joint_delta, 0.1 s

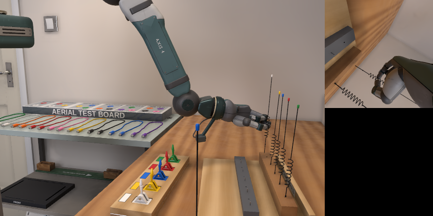R joints 64 89 66 -54 -82, 356 -687 126, -20 -95 -24, 98 -21 -1, 0, tips 18 35 106, 19 55 108, 7 44 63. Torso joints 865. Base. Camera -522 -756 342, 90 40 -19, 40 -92 -1

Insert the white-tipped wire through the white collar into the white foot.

R514468587443502501t500504498i500496498m500500500 B500500500
